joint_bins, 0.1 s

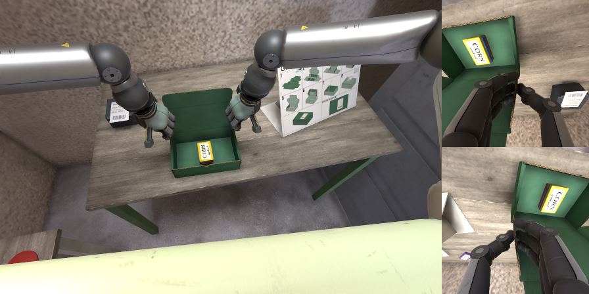R joints 97 32 -110 105 -62 -10 54, 564 -112 984, 25 11 -96, -31 95 3, 0, tips 0 -8 144, 23 6 145, 0 7 146, -23 7 146. L joints 97 36 -109 109 -65 -13 63, 548 142 986, 26 -8 -96, 15 99 -4, 0, tips 0 8 144, 23 -3 145, 0 -6 146, -23 -7 146. Torso joints 827. Base. Head -6 58. Camera 124 -7 1539, 52 -5 -85, -10 -100 0

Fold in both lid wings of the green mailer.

126 127 129 134 127 118 157 0 128 128 128 128 128 128 128 128 128 128 128 128 125 127 130 133 126 118 157 0 128 128 128 128 128 128 128 128 128 128 128 128 127 128 128 128 128 128
